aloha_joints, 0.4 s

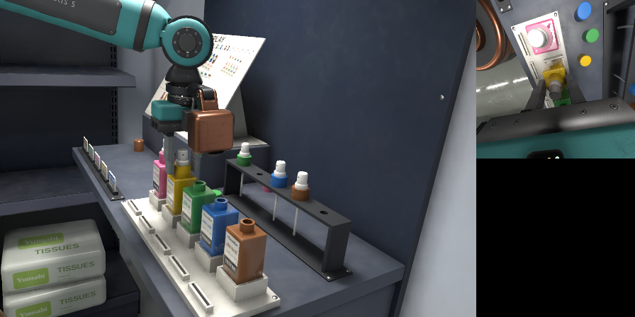R joints 3 2 102 0 77 66, 668 -31 925, 0 0 -100, 93 35 0, 39. Camera 650 -708 1165, 17 94 -31, 99 -15 9
[0.051, 0.027, 1.776, 0.002, 1.338, 1.156, 0.35]

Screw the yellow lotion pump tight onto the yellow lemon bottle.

[0.050, 0.025, 1.777, -0.003, 1.334, 0.176, 0.35]
